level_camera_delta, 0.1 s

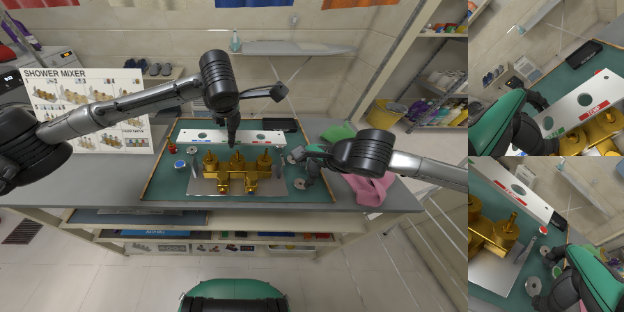R 208 377 278, -1 100 0, 7 0 100, 59, tips 14 10 124, 24 84 125, 6 84 125, -10 40 66, -22 39 60. L -7 293 352, 0 100 0, -1 0 -100, 53, tips 15 -13 124, 24 -80 126, 6 -80 125, -10 -42 56, -22 -42 51. Base. Head 1 39. Camera 451, 0 73 68, 100 0 0

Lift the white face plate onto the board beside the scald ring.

R474468510500518499501t500500500i500500500r500500500l500500500 L471514542500500500485t501477496i499512498m500511497r500501501l500500500 B500500500
